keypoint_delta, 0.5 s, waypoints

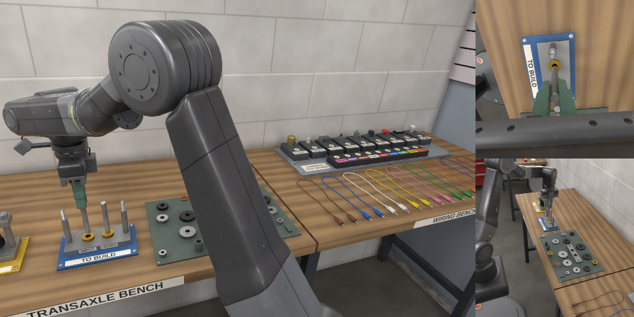R -335 436 609, 1 100 0, -35 0 94, 11. Base. Camera 564, 3 45 89, 100 -6 0

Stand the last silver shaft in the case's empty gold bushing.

R501502500496501510504501489 B500500500
